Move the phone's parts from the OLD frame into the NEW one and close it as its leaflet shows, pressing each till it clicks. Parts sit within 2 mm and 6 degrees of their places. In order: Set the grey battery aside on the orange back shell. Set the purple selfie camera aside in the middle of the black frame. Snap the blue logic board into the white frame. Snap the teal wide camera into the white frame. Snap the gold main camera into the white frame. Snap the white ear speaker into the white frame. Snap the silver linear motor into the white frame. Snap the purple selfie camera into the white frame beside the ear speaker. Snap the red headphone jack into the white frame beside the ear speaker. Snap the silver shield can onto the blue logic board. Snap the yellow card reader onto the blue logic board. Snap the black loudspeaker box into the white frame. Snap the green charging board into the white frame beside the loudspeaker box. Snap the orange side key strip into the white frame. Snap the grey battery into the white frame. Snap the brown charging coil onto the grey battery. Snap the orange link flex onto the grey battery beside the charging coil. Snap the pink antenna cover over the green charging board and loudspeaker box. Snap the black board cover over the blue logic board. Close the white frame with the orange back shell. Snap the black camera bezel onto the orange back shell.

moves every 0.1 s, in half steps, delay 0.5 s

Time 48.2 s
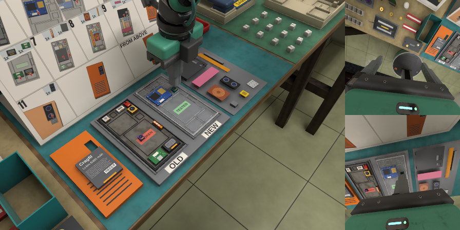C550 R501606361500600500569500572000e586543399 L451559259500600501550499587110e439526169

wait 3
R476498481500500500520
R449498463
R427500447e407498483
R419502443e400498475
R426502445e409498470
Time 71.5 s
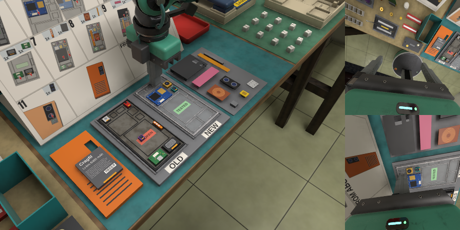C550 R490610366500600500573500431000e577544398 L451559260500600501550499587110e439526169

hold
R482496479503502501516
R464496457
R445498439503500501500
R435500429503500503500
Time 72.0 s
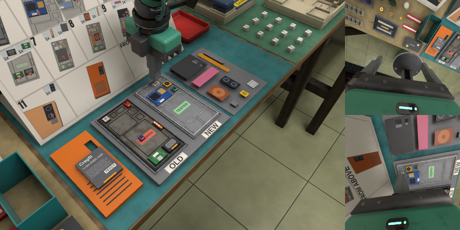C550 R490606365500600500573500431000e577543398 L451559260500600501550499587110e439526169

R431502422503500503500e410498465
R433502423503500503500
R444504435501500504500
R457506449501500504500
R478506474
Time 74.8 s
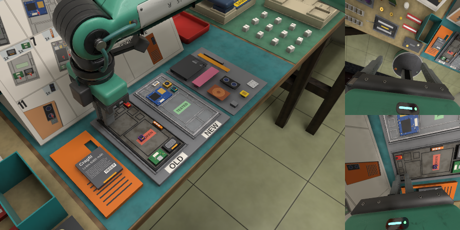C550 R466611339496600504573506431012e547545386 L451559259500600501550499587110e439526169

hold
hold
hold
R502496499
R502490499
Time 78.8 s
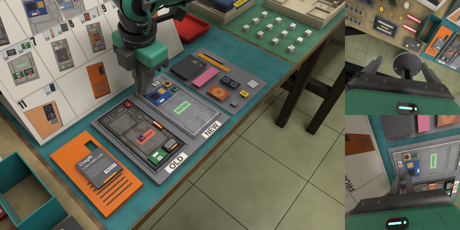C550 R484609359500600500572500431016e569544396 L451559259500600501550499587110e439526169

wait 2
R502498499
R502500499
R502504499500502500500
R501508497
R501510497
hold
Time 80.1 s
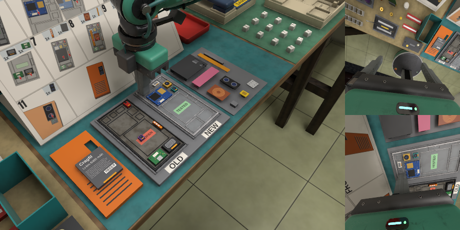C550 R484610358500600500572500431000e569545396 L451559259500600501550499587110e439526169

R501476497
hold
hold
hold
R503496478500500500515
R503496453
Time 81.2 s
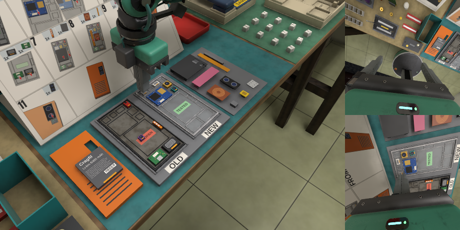C550 R484606353500600500572500431015e567543395 L451559260500600501550499587110e439526169

R503504442
R503506467
R502506489
hold
hold
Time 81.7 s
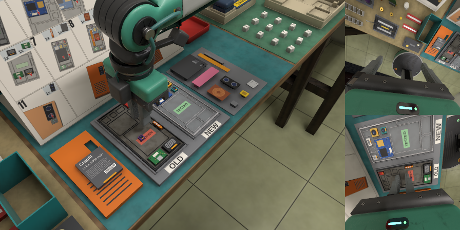C550 R484606333500600501572500430015e558543391 L451559259500600501550499587110e439526169

hold
hold
hold
hold
hold
hold
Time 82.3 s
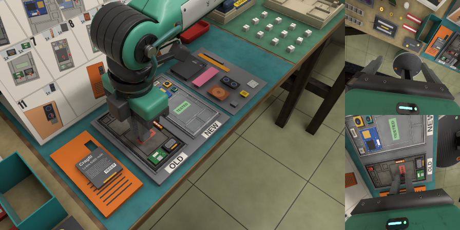C550 R484608327500600500572500430015e553544389 L451559259500600501550499587110e439526169

hold
R503498501
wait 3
R502504499499502503500
R504508499
R504510501
R502508499
R502506499
R502504499
R502502499
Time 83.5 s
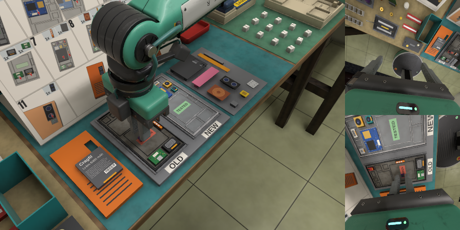C550 R485609327500600500571500430015e554544390 L451559259500600501550499587110e439526169

hold
hold
R502498499500500500497
hold
R502498499500500500497
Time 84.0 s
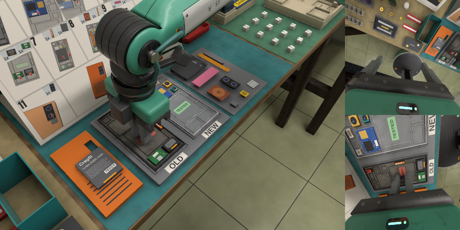C550 R485611328499600500571500430015e554545390 L451559259500600501550499587110e439526169

hold
hold
hold
R502494499
R502488499
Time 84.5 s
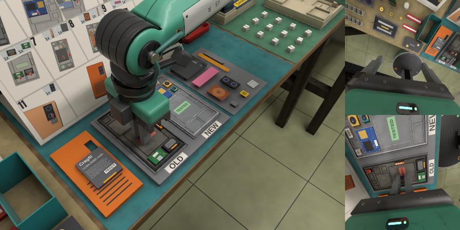C550 R485611328500600500571500430009e554545390 L451559259500600501550499587110e439526169

R502484499
R501484504
R502488525
R505492551
R509494575
R510496590
R510498596e556494521
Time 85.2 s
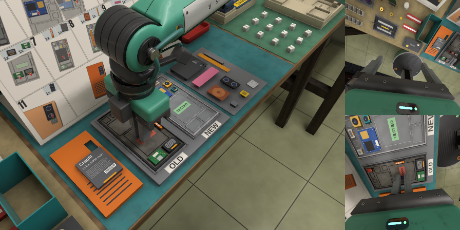C550 R485609327500600500571500430010e554545390 L451559259500600501550499587110e439526169

R509500594
R507500582
R507502563501498502500
R505504534
R503504509
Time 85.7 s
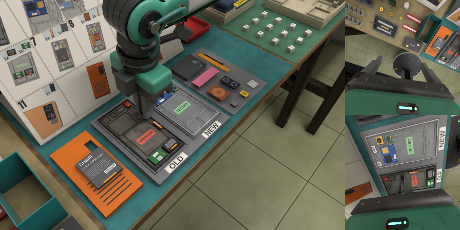C550 R486607343500600500571500430010e564544394 L451559259500600501550499587110e439526169

R500502500
hold
hold
hold
hold
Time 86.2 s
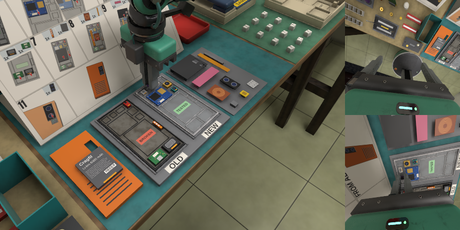C550 R488608362499600499572501430010e574544397 L451559260500600501550499587110e439526169

hold
hold
R501498497
hold
R501498497
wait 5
R502502499
R501506502
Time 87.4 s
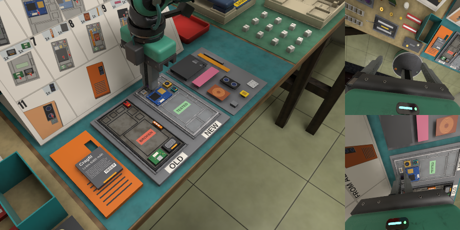C550 R488608362499600500572501430010e574544397 L451559260500600501550499587110e439526169

R501508502
R502506499
R501504497
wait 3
R502498499500500500504
hold
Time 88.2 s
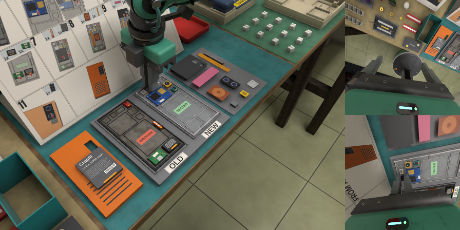C550 R488610362499600500572501430010e574545397 L451559260500600501550499587110e439526169

R502494499
R502488499
R502486499
hold
hold
hold
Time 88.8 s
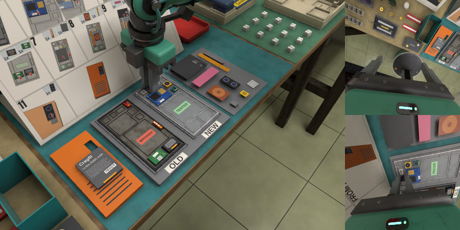C550 R488610362499600500572501430014e574545397 L451559260500600501550499587110e439526169

R501498497500500500486
hold
hold
hold
R500500500
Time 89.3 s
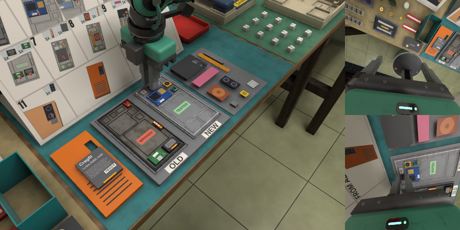C550 R488609362499600500572501430014e574544397 L451559260500600501550499587110e439526169

R499504498501500497500
R501508497
R501508497
R502506499
hold
R502500499
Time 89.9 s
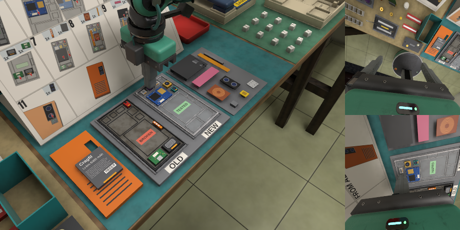C550 R487609362499600500572500430000e574544397 L451559260500600501550499587110e439526169

R502492499
R502482499
R502474499
R501476497
hold
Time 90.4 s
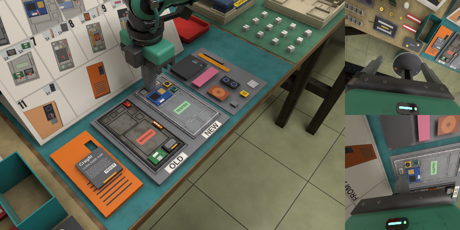C550 R487610362500600500572500430000e573545397 L451559259500600501550499587110e439526169

hold
hold
R502498499
R502498499500498500514
R498498494500484500500
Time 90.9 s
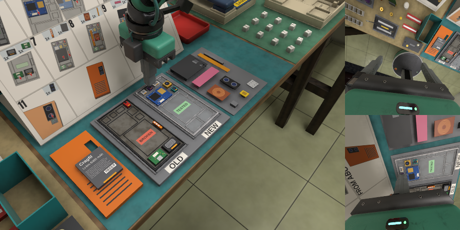C550 R487606362500600500572500430000e574543397 L451559260500600501550499587110e439526169

R492496490500470500500
R489496487500456500500e480496496
R486498484500444500500e476492491
R485498480500434500500
R482500479500428500500
R480498477498424501500
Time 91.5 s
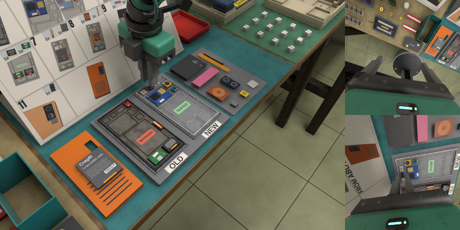C550 R487606362500600500575500434014e573543397 L451559260500600501550499587110e439526169

R482500479498422501500
R481500477500424500500
R482502479501426502500
R483502481500432500500
R486502484500440500500e476500491
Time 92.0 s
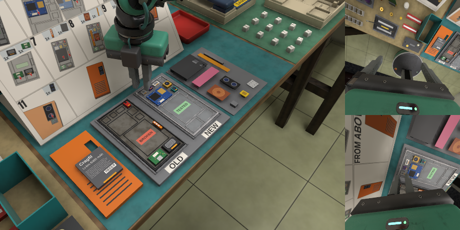C550 R483606357500600500598500482014e567542395 L451559259500600501550499587110e439526169

R488502485500450500500e481498494
R492502488500462500500e485500494
R496504493500478500500
R499504496
R502502499
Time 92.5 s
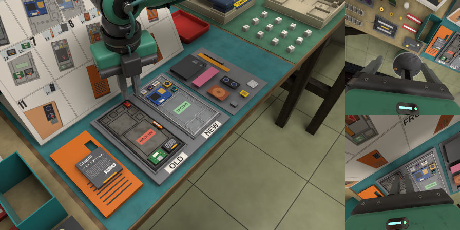C550 R477606351501600500584499554014e560543392 L451559259500600501550499587110e439526169

hold
hold
hold
hold
R502506499499500503500
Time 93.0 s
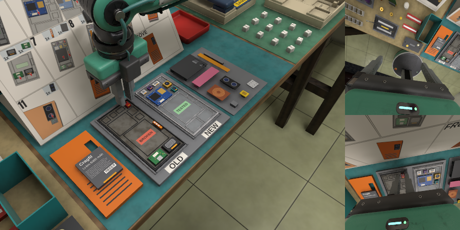C550 R475608349501600500569499572014e557543391 L451559259500600501550499587110e439526169

R504512501
R504512501
R502508499
R499506498
hold
R502502499
hold
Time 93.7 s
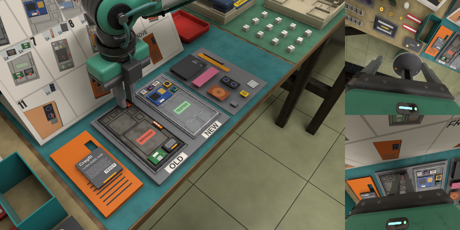C550 R476610350500600500569501572014e558544392 L451559259500600501550499587110e439526169

hold
R502502499500500500497
hold
hold
R502502499500500500497
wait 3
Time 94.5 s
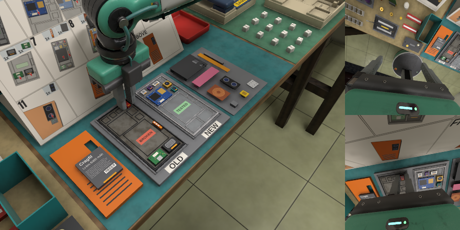C550 R475611350499600500569500572013e558545392 L451559259500600501550499587110e439526169

hold
R502496499
R502492499
R502486499
R505482502
R522484520
R543488540
R561494559
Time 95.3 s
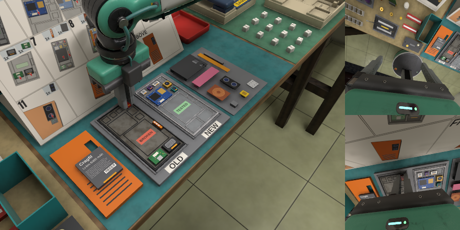C550 R475611350500600500569500572009e558545392 L451559259500600501550499587110e439526169

R570496569
R565500565
R552502552e560498513
R529504528500500500500e534496507
R511504507
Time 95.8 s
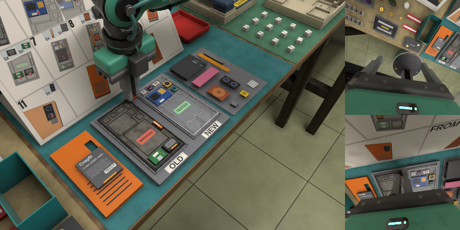C550 R480607354500600500569500572009e564543394 L450559259500600501550499587110e439526169

hold
hold
hold
R502498499
hold
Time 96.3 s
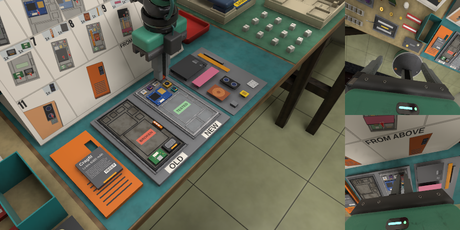C550 R494608369499600500569501572009e582543399 L451559260500600501550499587110e439526169

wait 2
R499502498
R497506499
R497506499
R500506500
hold
R502500499
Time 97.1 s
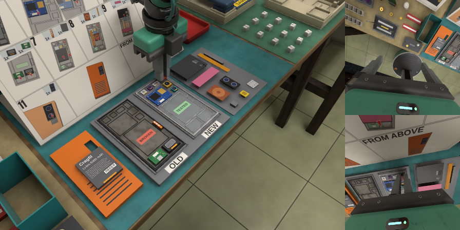C550 R494608369499600500569501572009e582543399 L451559260500600501550499587110e439526169

hold
hold
R501498497500498500504
hold
R501494497
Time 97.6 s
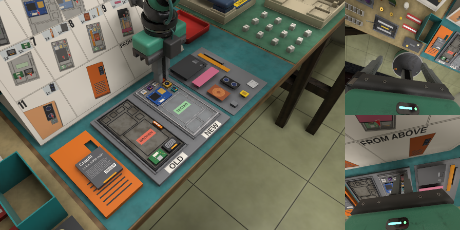C550 R494610369499600500569501572009e582544398 L451559260500600501550499587110e439526169

R502488499
R502486499
hold
hold
hold
R501498497500500500488
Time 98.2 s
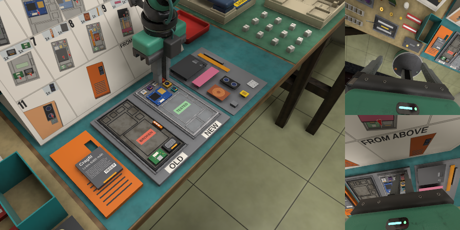C550 R494609369499600500569501573013e582544398 L451559260500600501550499587110e439526169

hold
hold
hold
R500502500
R500506500
R502510499
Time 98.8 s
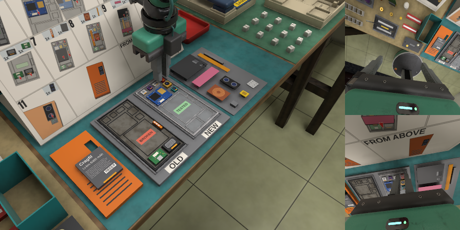C550 R494608369499600500569501573009e582543399 L451559260500600501550499587110e439526169

R501508497
R501506497
hold
R502500499
R502492499
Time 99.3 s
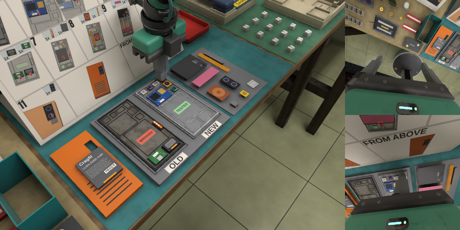C550 R493609369499600500569501573000e582544398 L451559260500600501550499587110e439526169

R502482499
R501474497
R501476497
hold
hold
hold
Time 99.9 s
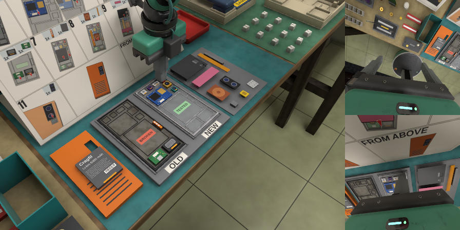C550 R493610369499600500569501573000e582544398 L451559260500600501550499587110e439526169

R525496498500502500527
R550494498
R571494499500504500500
R584496499
R597500498500504500500
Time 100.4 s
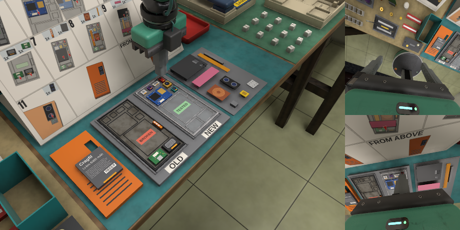C550 R493606369499600500569501573000e582543399 L451559260500600501550499587110e439526169

R605504498500504500500e599500498
R609508498499504498500e603500492
R609510496499504498500e604502483
R602512496499504498500
R592512498500504500500
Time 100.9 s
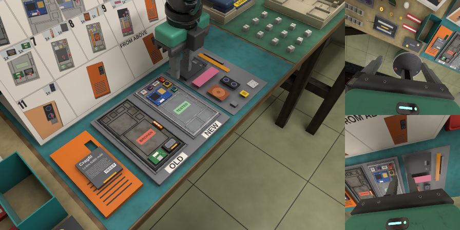C550 R510605369499600500571501571027e601543400 L451559260500600501550499587110e439526169

R575514497500504500500
R556514498
R531510498
R512506498
hold
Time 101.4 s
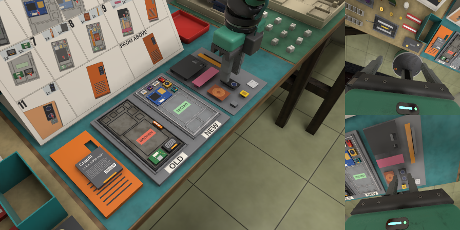C550 R538608368499600500573501568027e630544394 L451559260500600501550499587110e439526169

R499500498
hold
hold
hold
R500504500501502497500
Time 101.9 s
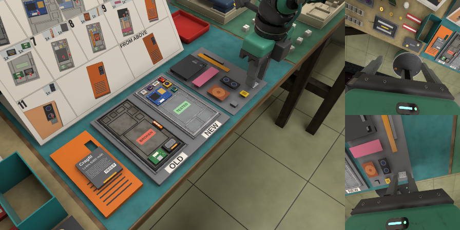C550 R548611368499600500574501567027e638544391 L451559260500600501550499587110e439526169

R499510503
R498510501
R500508500
R501506497
R501504497
hold
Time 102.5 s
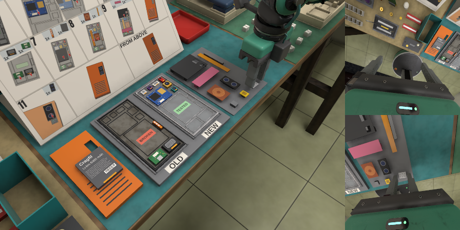C550 R548612368500600500575500566027e636544392 L451559260500600501550499587110e439526169

hold
R499500498500500500497
hold
R502500499500500500497
hold
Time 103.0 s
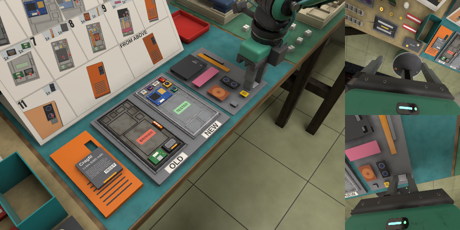C550 R547614369500600500575500566027e636544392 L451559260500600501550499587110e439526169

R502500499500500500497
hold
hold
hold
R501494497
R501488497
